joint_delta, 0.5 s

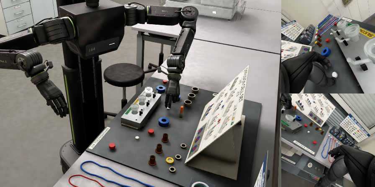R joints 120 112 -115 135 78 -64 12, 362 -371 980, 0 0 -100, 97 26 0, 81, tips 13 -10 103, 18 89 104, 3 90 105, -11 90 102, -24 88 86. L joints 94 51 -123 114 61 -27 29, 471 134 845, 0 0 -100, -64 76 0, 30, tips 13 -18 105, 20 -61 106, 5 -60 105, -8 -34 55, -18 -33 50. Torso joints 704. Base. Camera 1211 -694 1602, -63 55 -54, 65 76 3

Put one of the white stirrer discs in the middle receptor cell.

Rt500500500 L453493512478447515523495t500497500i500504500m500503499r500500500l500500500 B500500500
